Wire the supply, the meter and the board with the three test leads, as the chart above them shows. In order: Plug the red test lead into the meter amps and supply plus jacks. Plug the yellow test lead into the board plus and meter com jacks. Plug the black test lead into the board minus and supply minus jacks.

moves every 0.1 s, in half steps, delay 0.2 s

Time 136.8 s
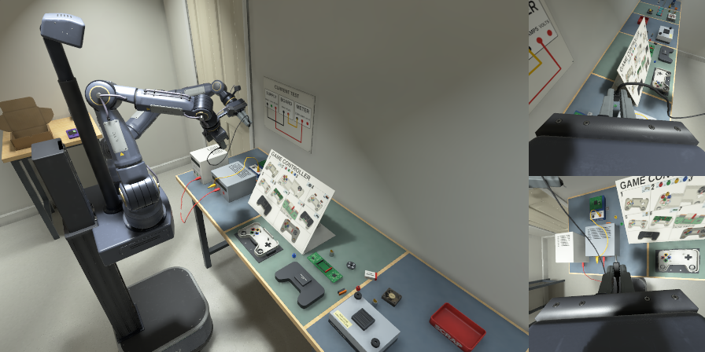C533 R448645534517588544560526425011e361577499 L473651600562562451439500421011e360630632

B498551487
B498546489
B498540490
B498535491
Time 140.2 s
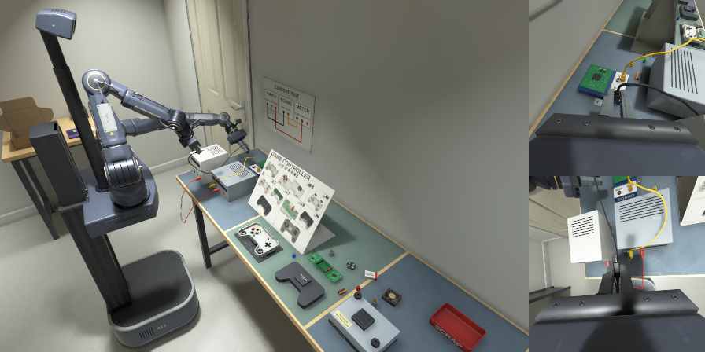C533 R413678577520588543555526421011e338582539 L471715636559561447433500426011e359669657

R490514507e505504511 L520530470
R492514508e507504510 L520528472
R494512507e507504510 L518524477
R493508505e505504507 L512516482
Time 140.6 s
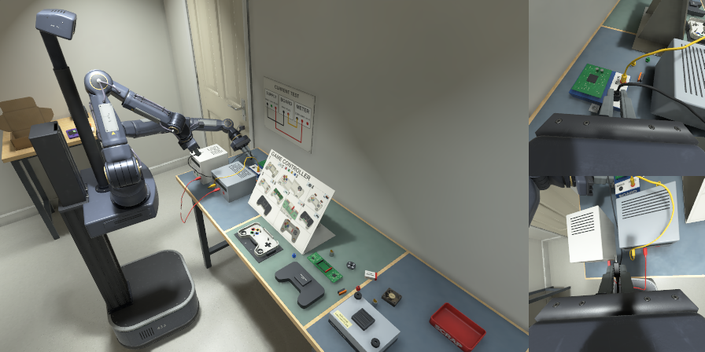C533 R412681579520588543555526421011e339582541 L475721631559561447433500426011e364673651

R494504502e504502505 L506508489
Re503502503
hold
hold
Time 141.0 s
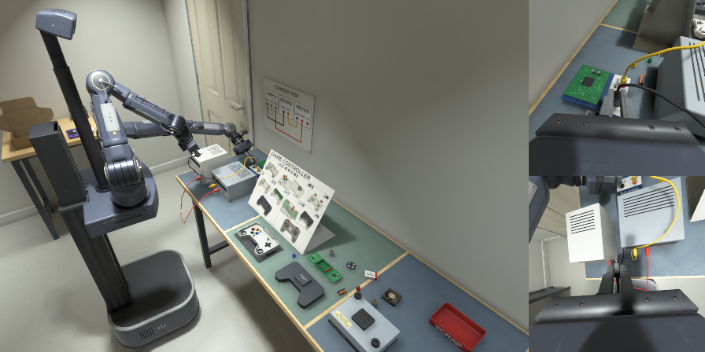C533 R411683580520588543555527421011e339583542 L478724628559561447433500426011e367675649

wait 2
L497500497
L492506497503500501500
L492512497
L495512498
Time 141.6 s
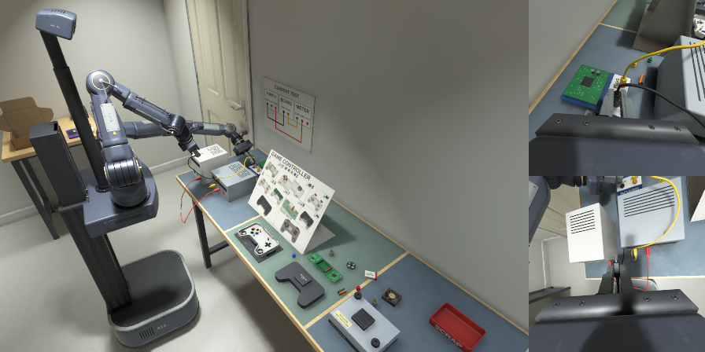C533 R411683580520588543555527421011e339583542 L477725628559561447433500426011e366675649

L499514498
L499512498
L497514499
L497514499
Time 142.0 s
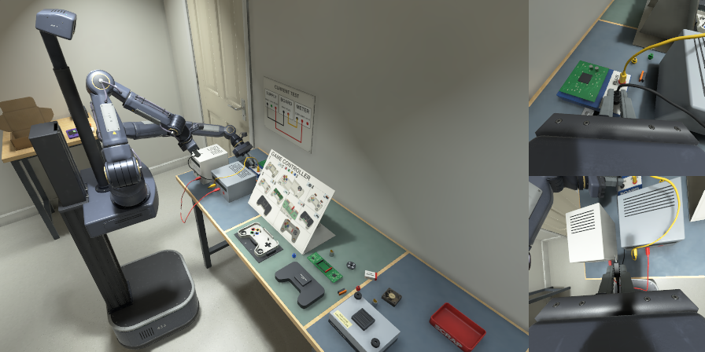C533 R411683580520588543555527421011e339583542 L477728628559561447433500426011e366676649

L497514499
L497512499
L497516499
L497518499
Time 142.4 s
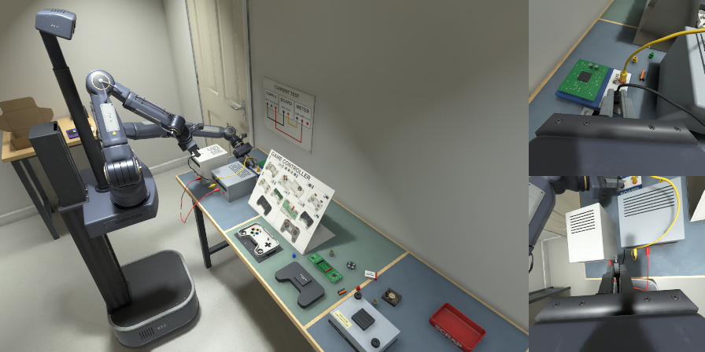C533 R411683580520588543555527421011e339583542 L477729628559561447433500425011e366677648

L497518499
L497518499
L497520499
hold
L497520499
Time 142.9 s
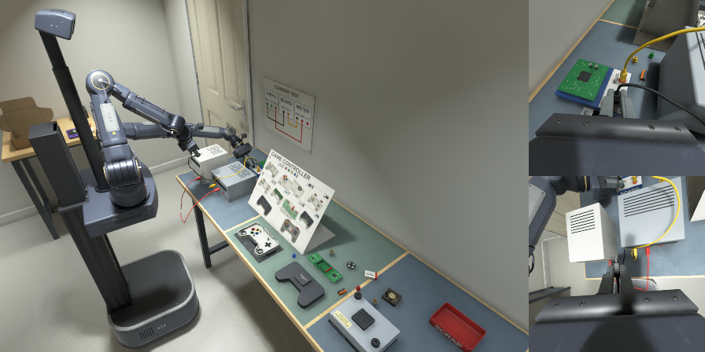C533 R411683580520588543555527421011e339583542 L477729628560560447433500426011e366678648

L497520499502500504500
hold
hold
L497522499
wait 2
L496524500
L494530501506500504500
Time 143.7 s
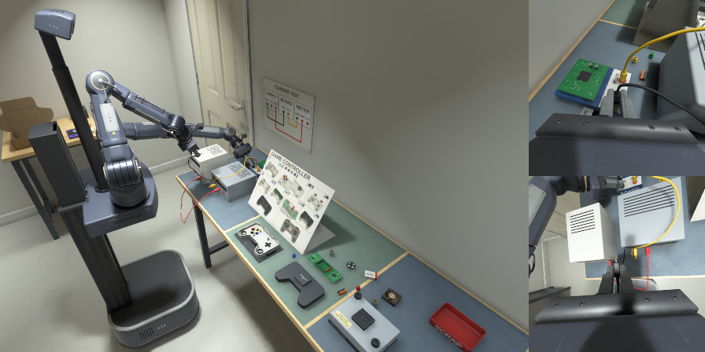C533 R411683580520588543555527421011e339583542 L477729628560560446433500426011e367678648

L494534502
L494532502
L494530502
L494534502
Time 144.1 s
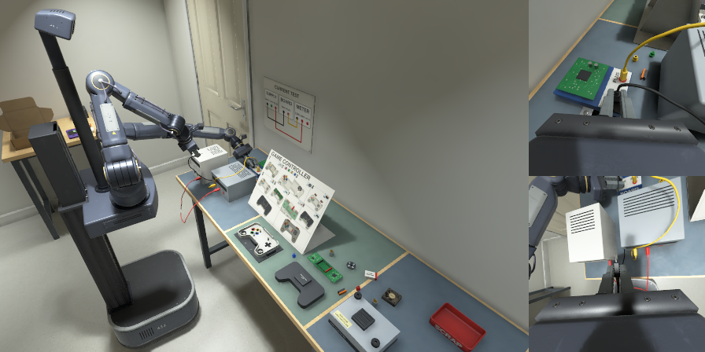C533 R411683580520588543555527421011e339583542 L477730628560560447433501426011e367678647

L494536502
hold
L494538502
R502500499
L494540502
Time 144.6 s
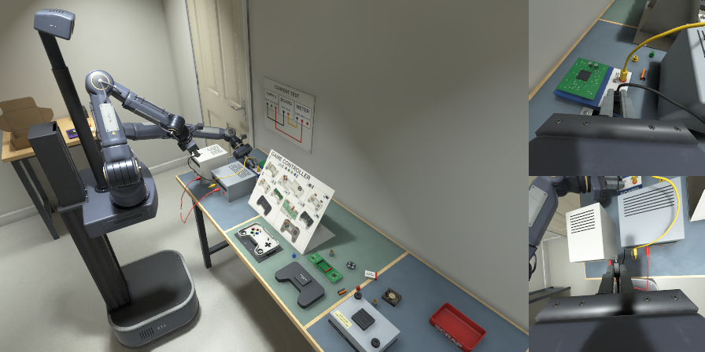C533 R411683580520588543555527421011e339583542 L477730628560559446433501426011e367679647

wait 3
L494528501
L494518501
L494516501
hold
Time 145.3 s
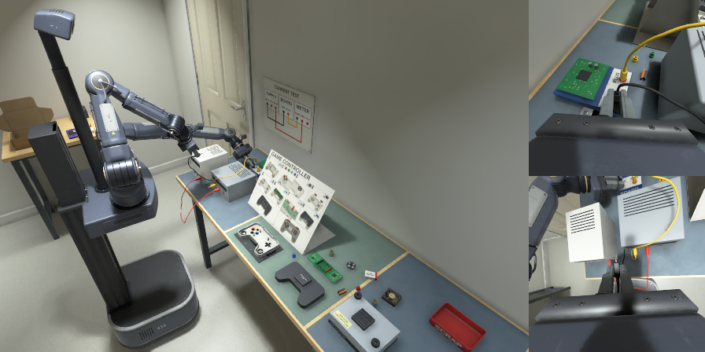C533 R411683580520588543555527421011e339583542 L477730628560560447433501425011e366678648

hold
L494506501
L494498502
hold
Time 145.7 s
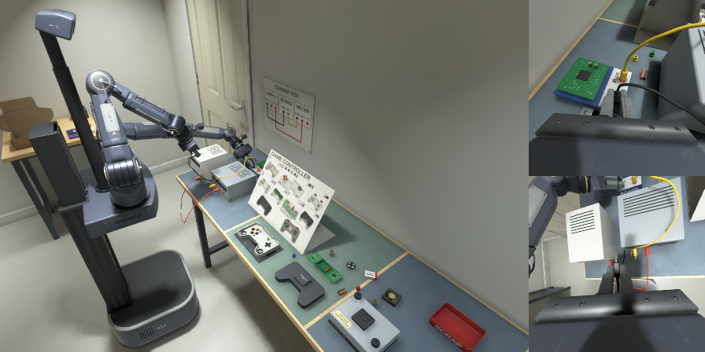C533 R411683580520588543555527421011e339583542 L477730628559561447433501426011e366678648

L494496502
hold
hold
L497498499500500500500
hold
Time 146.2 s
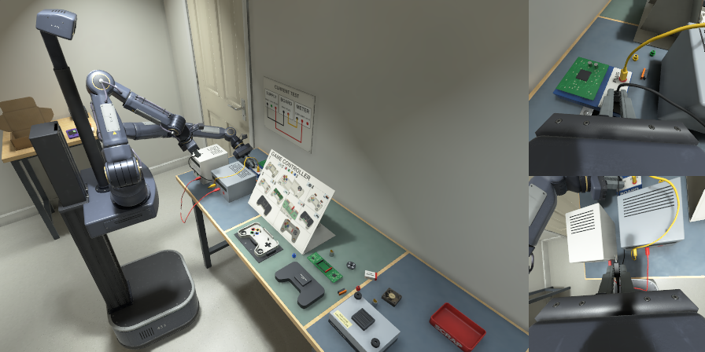C533 R411683580520588543555527421011e339583542 L477730628559561448433501425011e366677648

hold
hold
L499498498
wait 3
L497498499500500500512
hold
hold
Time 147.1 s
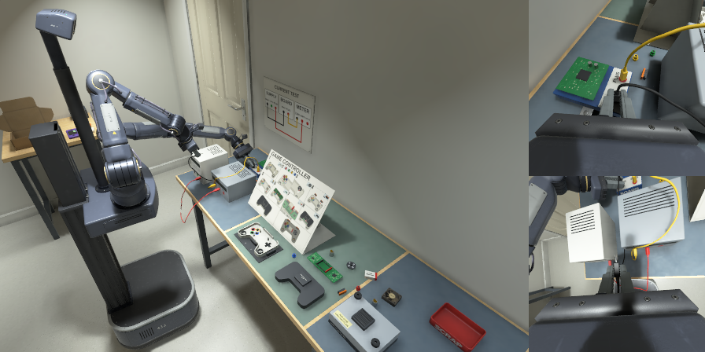C533 R411683580520588543555527421011e339583542 L477730628559562448433500426011e367677648

hold
hold
L496496500
L491494504
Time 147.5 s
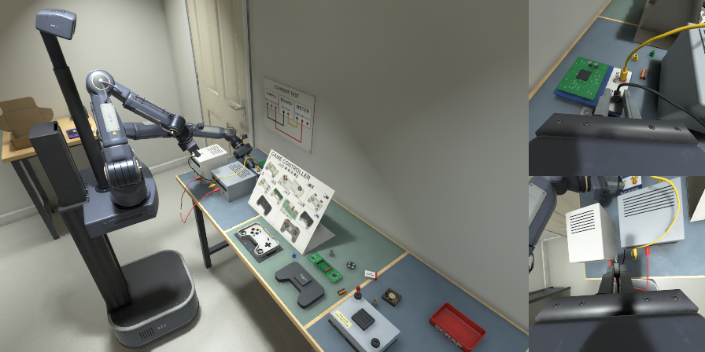C533 R411683580520588543555527421011e339583542 L477730628559562447433500426023e367677648

L485484511
L479470518
Re516490487 L481472517
Re534476463 L490484507
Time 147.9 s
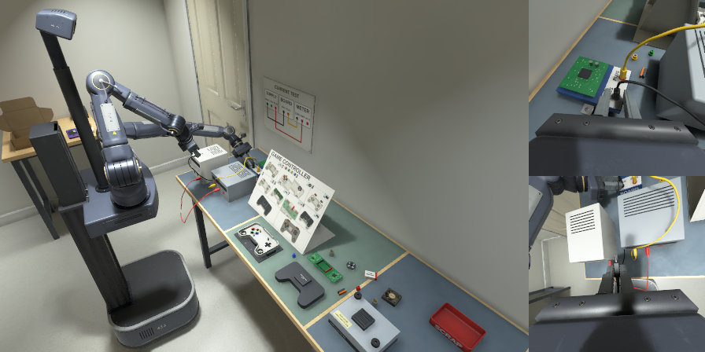C533 R411683580520588543555527421011e339583542 L474727631559562448433500426023e363675652

Re546470450
Re548474449
Re545480452
Re542484456
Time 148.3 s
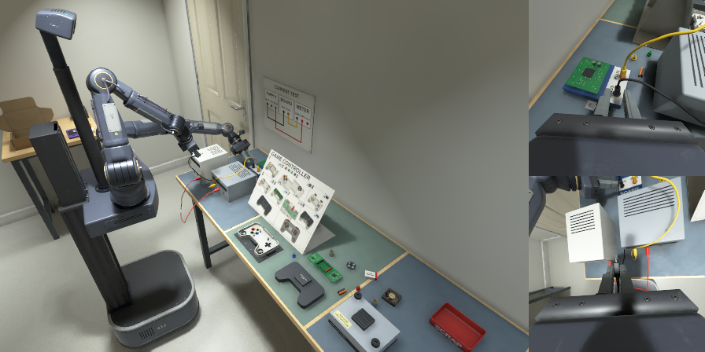C533 R411683580520588543555527421011e347577532 L473725632559562447433500426023e362674653

Re542488460
Re533492470 L492482508
R497498499 L478450525
R492502506 L460424535501502502500
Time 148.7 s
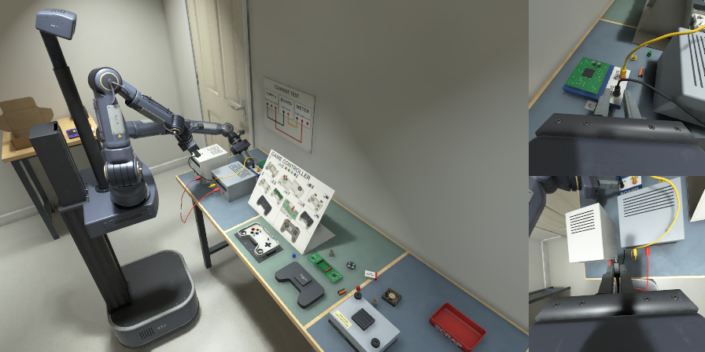C533 R411683580520588543555527421011e355574524 L473723633559562447433500426023e362674654

R479512516 L448412531501508506500
R463524529 L437414516498516510500
R447536545502500499500 L425418498497524514500
R435544556 L414422487496530517500e474454520
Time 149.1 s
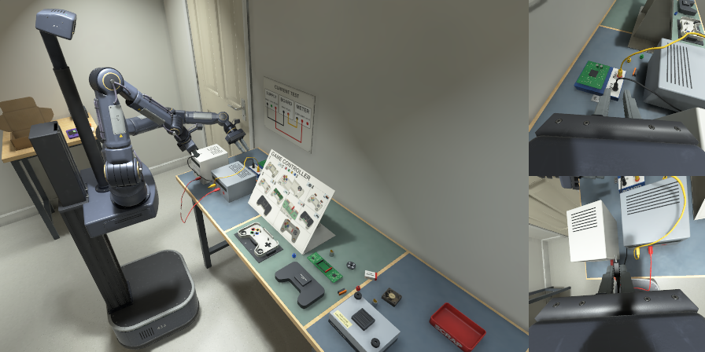C533 R407686584520588543555526421011e354575526 L463707638553564444429498429023e354662662

R430550559 L409424481497532519500e480458515
R436548554 L416438482496528517500
R450548546 L427456483497522514500
R467546534 L442480488498516510500
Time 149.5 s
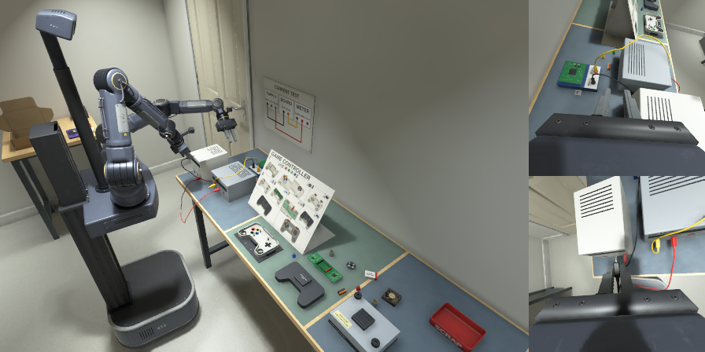C533 R392697597520588543555526421011e355579537 L443691636531568434416486447023e348652666

R480546524 L453496492498510505500
R488540518 L460508493
R490540517 L461512495499504503500
R487540516 L462512497
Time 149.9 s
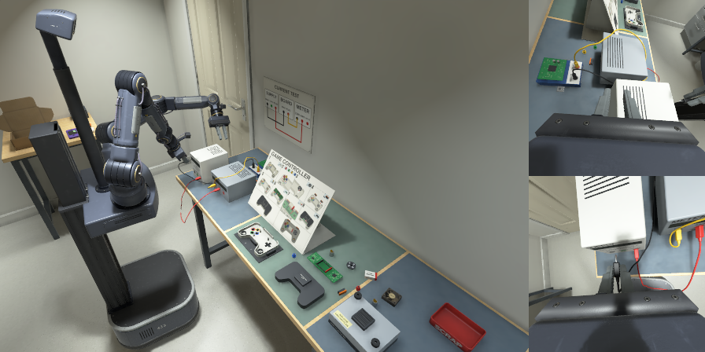C533 R389707603520588543555527421011e374584542 L433691635524568431414483452023e341650669

R487542516 L463514496
R490544517 L463514496500502500500
R491544515 L467512495e476512510
R491542515 L472512495499502503500
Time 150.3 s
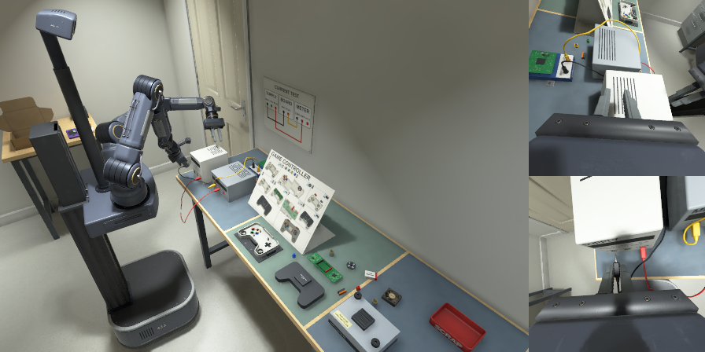C533 R387716606520588543555527421011e383592550 L426694634523568431413482453023e335651672

R489542516 L479514496
R491542515 L488514498500502500500
R491542515 L495512498
R494534511e521538524 L498510496
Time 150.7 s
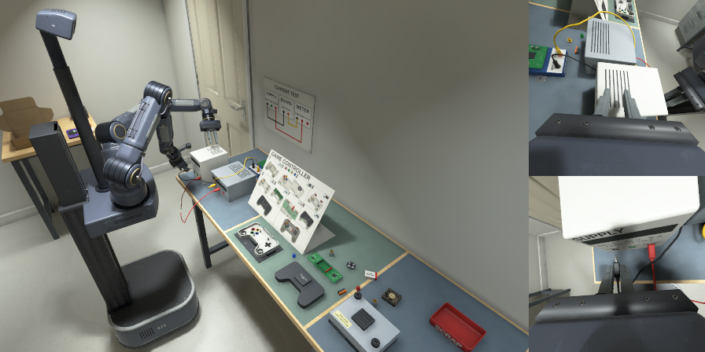C533 R385725610520588543555527421011e387601558 L422697634522568430413481455023e331653673

R494522507 L499510498
R497512503 L499510498
R498506501 L499508498
L498506496
